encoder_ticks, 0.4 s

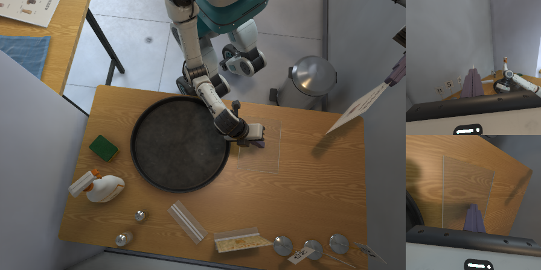R joints 22 7 15 102 32 -102 43, 539 -252 19, 42 40 -81, 58 57 58, 0. L joints 73 22 -42 62 -53 61 120, 628 -12 400, 14 -99 0, -99 -14 0, 0. Torso joints 245. Camera 583 -559 978, -21 16 -97, 61 79 0
2295,2132,2214,3204,2414,883,2533,0,2877,2293,1572,2751,1447,2744,3412,0,245

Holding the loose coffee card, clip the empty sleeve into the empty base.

2179,2060,2162,3384,2368,850,2598,0,2877,2293,1572,2751,1447,2743,3412,0,245
